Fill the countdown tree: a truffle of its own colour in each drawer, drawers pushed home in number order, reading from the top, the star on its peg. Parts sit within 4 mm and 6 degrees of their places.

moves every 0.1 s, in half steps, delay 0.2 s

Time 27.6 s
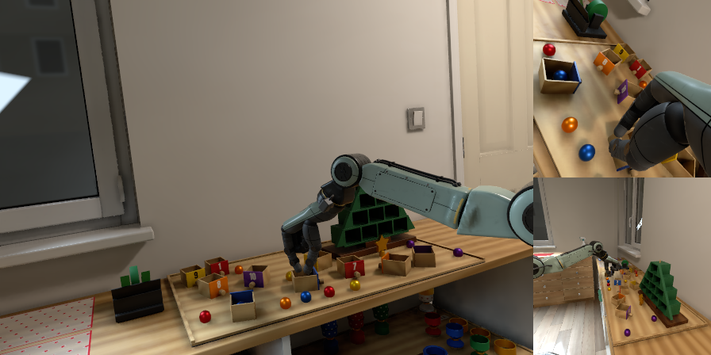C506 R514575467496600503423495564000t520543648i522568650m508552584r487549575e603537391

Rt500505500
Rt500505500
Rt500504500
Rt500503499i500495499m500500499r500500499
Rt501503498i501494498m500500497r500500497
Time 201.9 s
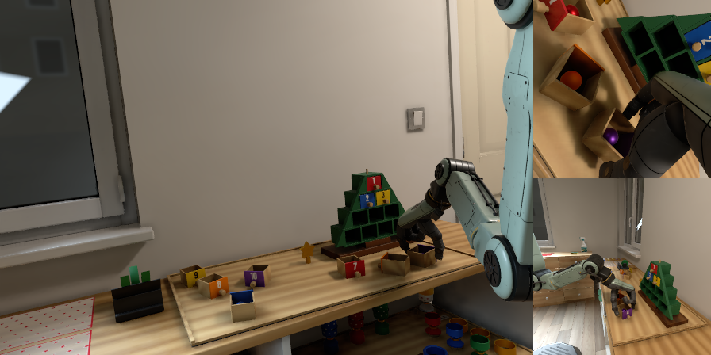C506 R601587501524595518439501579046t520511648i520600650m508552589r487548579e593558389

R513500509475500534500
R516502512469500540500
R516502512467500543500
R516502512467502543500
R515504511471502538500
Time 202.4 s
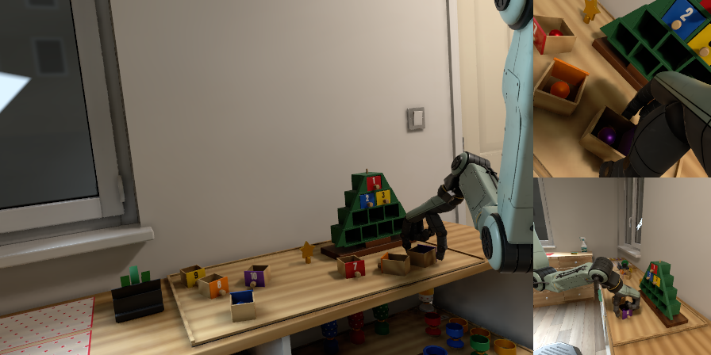C506 R603587503495600495439500579045t520512648i520600650m508552589r487548580e600552403

R513504509475500534500
R512504508476500532500
R509506508479502529500
R507506507483502525500
R506504503487500518500
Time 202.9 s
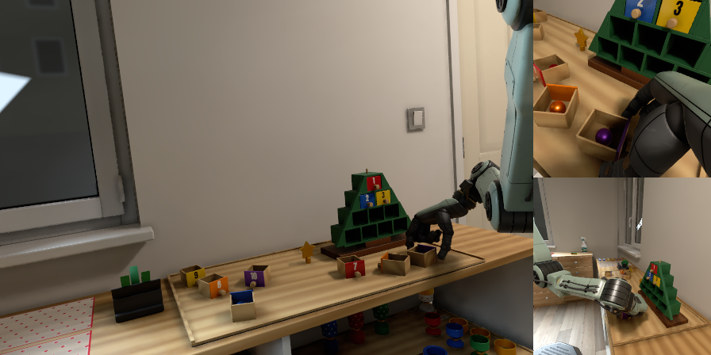C506 R605588504461587470439500579045t520512648i520600650m508552589r487548580e613541421

R504502501492500512500
hold
hold
Rt500502500
Rt500505500i500496500
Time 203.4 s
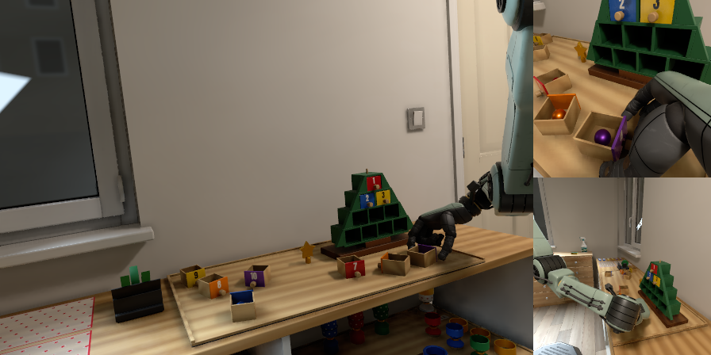C506 R605588505450578463439500580045t520512648i520600650m508552589r487548580e618534428

Rt500506500i500495500
Rt500505500
Rt500504500i500495500
Rt500504500i500495500
Ri500495500
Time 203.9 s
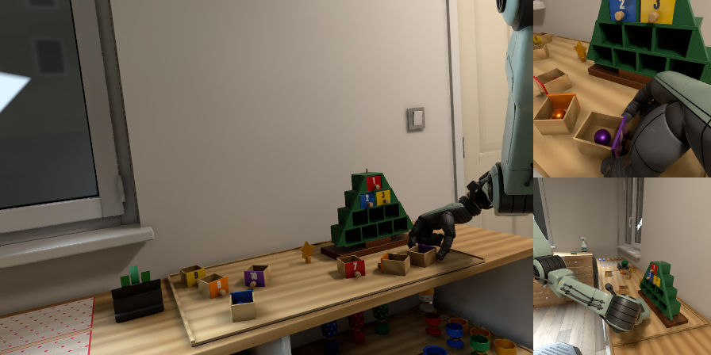C506 R605588505451579463439500580037t520518648i520596650m508552589r487548580e618534428

Rt500503500i500495500
Rt500500501i500498500
Rt501516498i502484497m500500498r500500498
Rt502531493i504471492m500500496r500500496
Rt503539488i505463488
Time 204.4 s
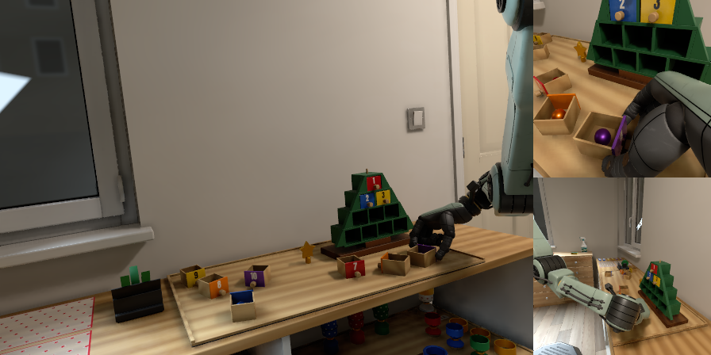C506 R605588505451579463439500580032t520520649i520590650m508552589r487548580e618534428

R500498500t503538489m500500496r500500496
R500492500t503539488i506462488m500500496r500500497
R500482500499500501500m500500496r500500497
R500472500499506501500t503539488m500500496r500501497
R500464500499514501500
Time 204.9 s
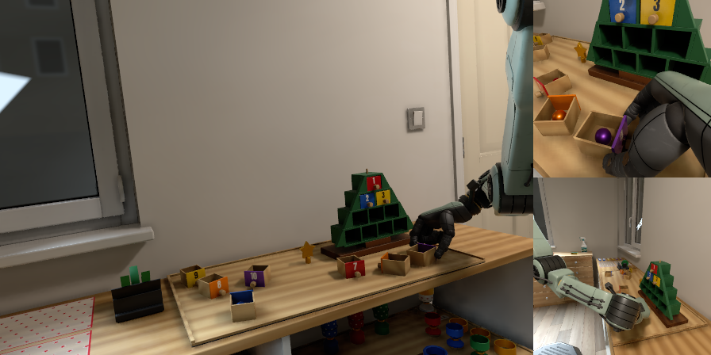C506 R605587505451578463439500580029t520523649i519589650m508552583r487548574e618534428

R493464496499522501500m500500496r500501497
R486466495499530501500
R481470494500536500500m500501497r500501497
R477470493500540500500
R473472491500542503500
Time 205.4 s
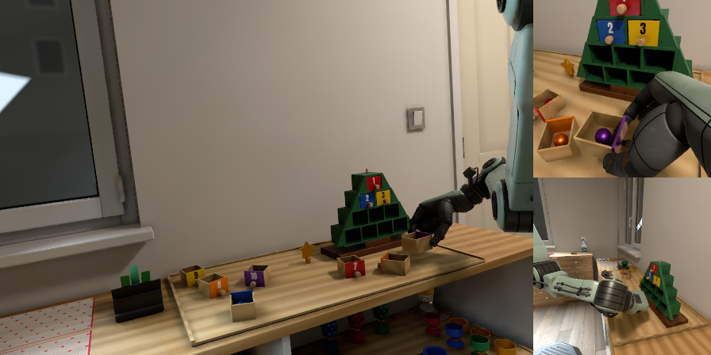C506 R603578505444578473457500590029t520523649i519589650m508552577r487550570e615541420

R470474492500546503500m500501499r499501499
R466476490500550500500
R464476489500552500500
R461478489501554501500
R460482491501556501500
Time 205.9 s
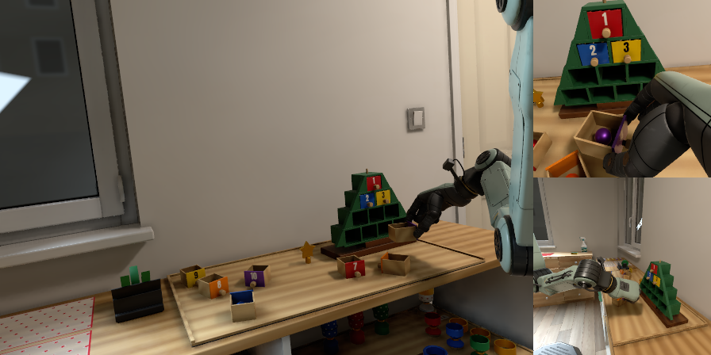C506 R595570504438578500500500600029t520523649i519589650m508554575r486551567e604553400

R460486491500556503500
R460488493500554503500
R464490497501550501500
R469494499500546500500
R472496501500546500500
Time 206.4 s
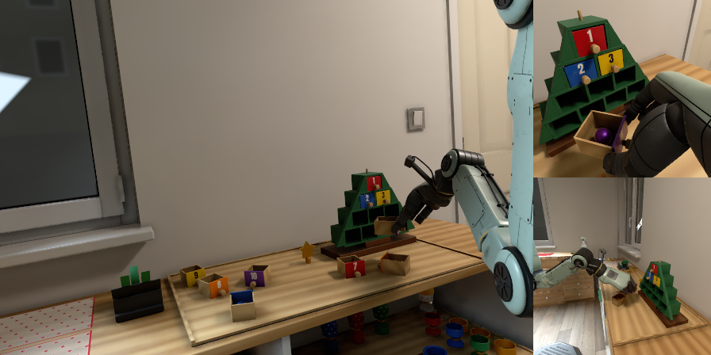C506 R585566503445577532550500587029t520523649i519589650m508554575r486551567e591559380

R471496506500546500500
R472496510500546500500
R475496513501548501500
R478496515501540501500
R484498518500530500500
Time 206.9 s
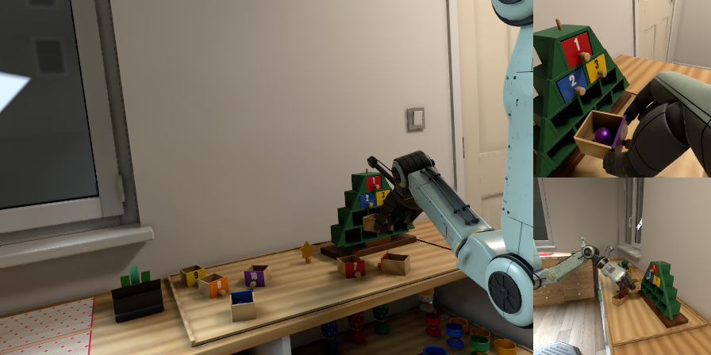C506 R577565505464577553583500556029t520523649i519589650m508554575r486551567e587560377

R490498520500518500500
R491498522
R495500514
hold
hold
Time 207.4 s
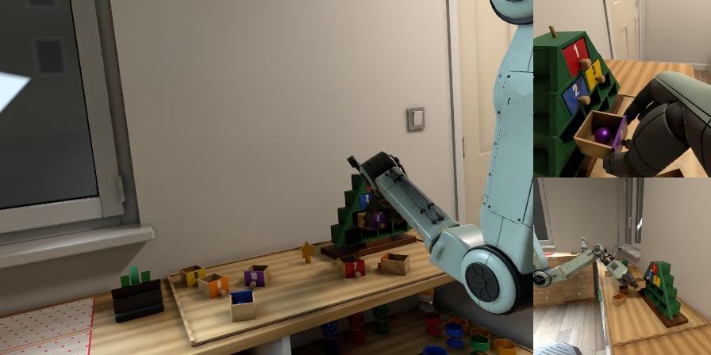C506 R574564510475577559592500539029t520523649i519589650m508554575r486551567e583558385

hold
hold
R495500509
R488500516499498499500
R487498520
R488500525
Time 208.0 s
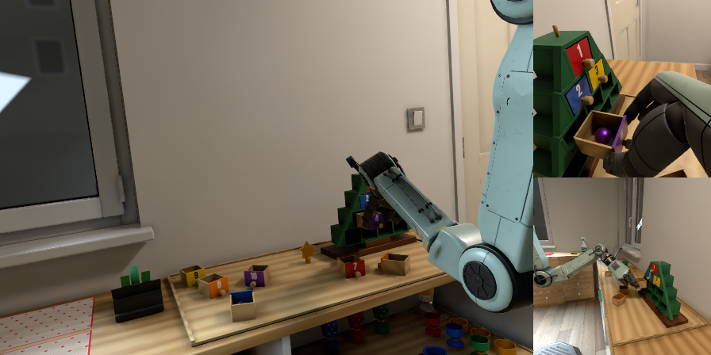C506 R573564512475577559592500540029t520523649i519589650m508554575r486551567e582558387

R490500526
R490500526t502539488i507461488
R490500526
R488502525
R488500522
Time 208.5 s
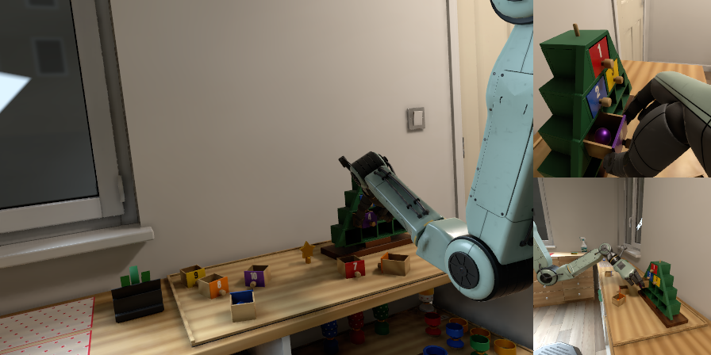C506 R570564519475577558592499540029t519524648i522590650m508554575r486551567e580556393

R490498517
R492500512
hold
hold
hold
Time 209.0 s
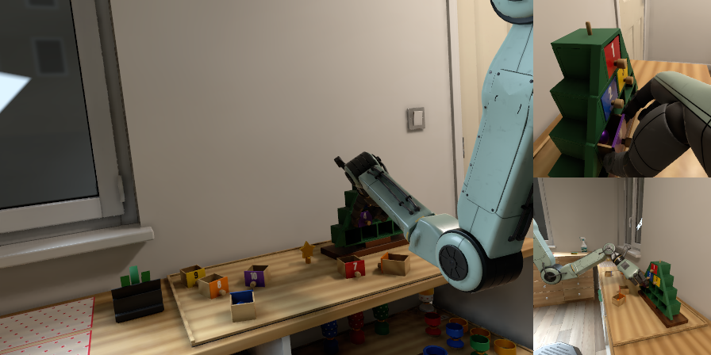C506 R568565523475578558592500539029t520524648i523590650m508554575r486551567e579555398

Rt501520496i500479496
Rt500499500i500499500
Ri501500500
Rt500499500i501500500
Ri501500500
Rt500499500
Rt500495500i500504500m500500501r500500501
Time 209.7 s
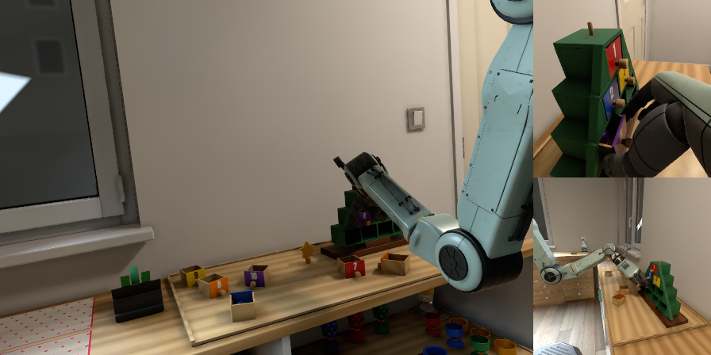C506 R568564523475577558592500540032t520522649i523592651m508554575r486551567e579555398

Rt500491500i498508500m500499506r500498506
Rt500493500i497508499m500499507r500499506
Rt500497500i497503499m500500507r501499506
R503500494i498499499m500500507r501499506
R508500485t500501500i499497500m500499506r500499506
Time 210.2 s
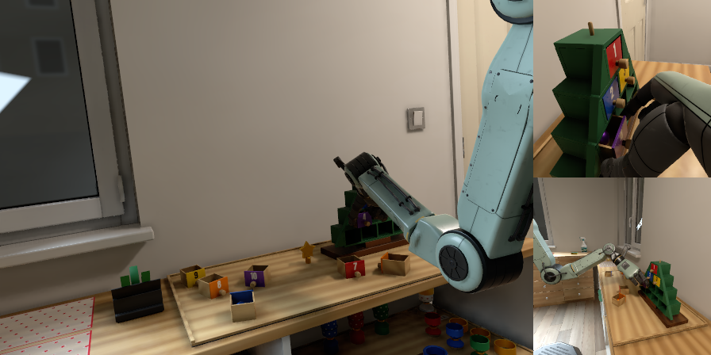C506 R568564523475577558592499540043t519514649i522599651m508553580r486550572e579555398

R507496477t500501500m500499505r500499504
R501492469497500500500
R486490468497496500500
R468488473499494499500
R464492486497494497500
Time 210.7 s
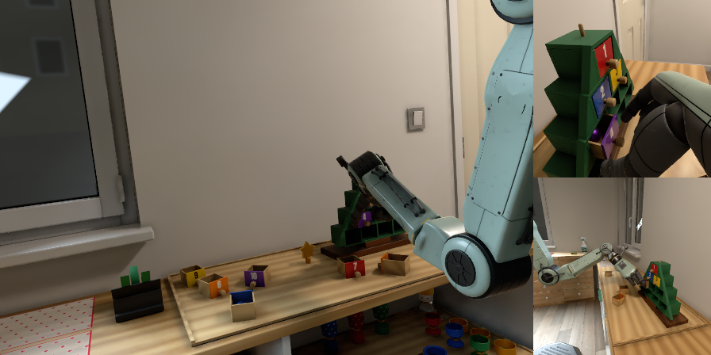C506 R569564518475578558592500540041t520515649i520597650m508552589r487549579e580556394

R473496506
R485500519
R490500523
R490498523
R491498522
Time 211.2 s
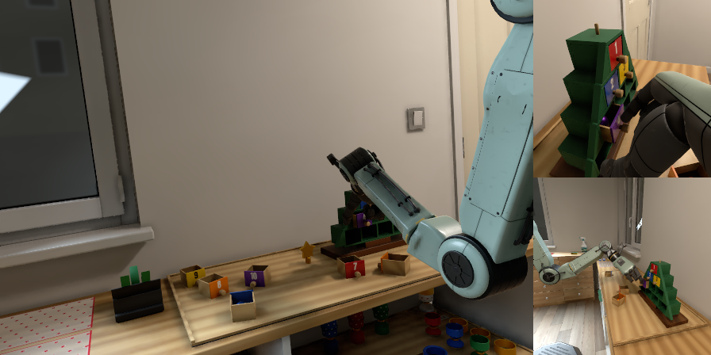C506 R562562516474579556590499544041t520515649i520597650m508552589r487548579e578556395

R494500516
R497500506
hold
hold
hold
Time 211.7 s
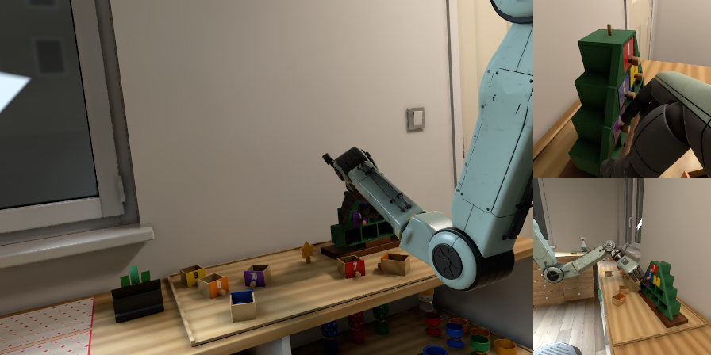C506 R560562521474579555590499543041t520515649i519597650m508552589r487548579e576554399

hold
R504500490t500499500i501503500
R509500478497498497500t500497500i501505500
R513500471487494488500i500503500
R511500473473490479500t500498500
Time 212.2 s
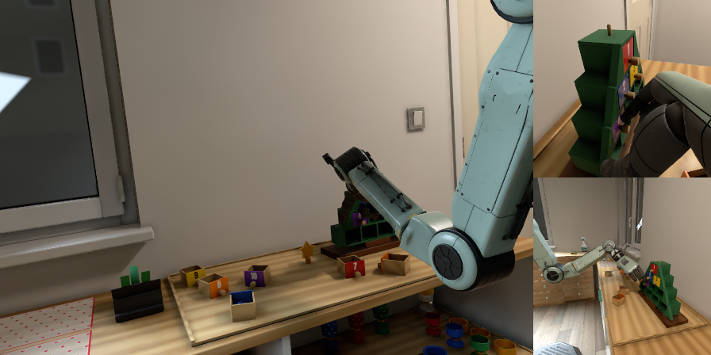C506 R560562520474579556590499543041t520515649i520597650m508552589r487548579e576554398

R509500476465486471500
R507504477460482466500
R508504480459482465500
R508506480457482464500
R508506480457482464500
